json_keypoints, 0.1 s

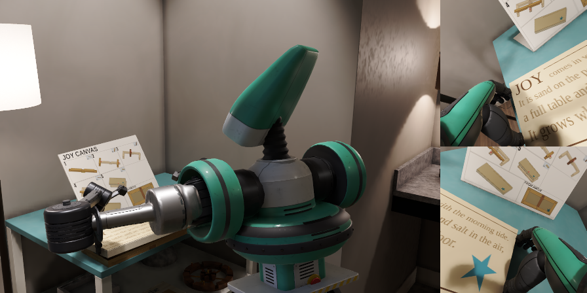R 606 19 39, -10 12 -99, 97 21 -7, 78, tips 9 1 124, 18 95 126, 4 94 125, -12 95 122, -28 94 107. L 498 371 49, -3 -10 -99, -93 -36 6, 75, tips 11 -4 124, 18 -93 125, 4 -94 125, -13 -94 122, -27 -95 107. Base. Camera -789 701 676, 83 -51 -23, -53 -85 1
{"right": {"points": [617.5, 4.1, 157.1, 558.2, 8.4, 41.9, 653.8, 29.3, 35.3], "thumb": [9.2, 1.0, 124.2], "index": [18.1, 94.6, 125.6], "middle": [4.2, 93.5, 125.4], "ring": [-12.4, 94.8, 121.6], "little": [-27.9, 94.2, 107.4]}, "left": {"points": [501.2, 382.6, 168.3, 453.6, 353.8, 51.8, 541.9, 388.0, 45.9], "thumb": [10.5, -3.6, 124.3], "index": [18.1, -92.6, 125.3], "middle": [3.9, -94.2, 125.5], "ring": [-12.9, -94.3, 122.0], "little": [-27.1, -94.6, 107.1]}, "base": [0.0, 0.0, 0.000]}

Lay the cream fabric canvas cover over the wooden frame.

{"right": {"points": [608.4, 9.9, 158.8, 561.7, 15.5, 41.1, 641.7, 33.7, 38.8], "thumb": [15.2, 5.5, 125.3], "index": [21.1, 91.0, 125.6], "middle": [4.1, 92.5, 125.3], "ring": [-12.7, 94.5, 122.1], "little": [-28.1, 95.6, 107.2]}, "left": {"points": [495.2, 380.5, 162.3, 450.6, 350.2, 44.4, 542.4, 384.7, 41.6], "thumb": [15.1, -0.5, 124.3], "index": [21.1, -93.1, 125.6], "middle": [3.9, -94.3, 125.5], "ring": [-12.9, -94.4, 122.0], "little": [-27.3, -96.0, 106.9]}}
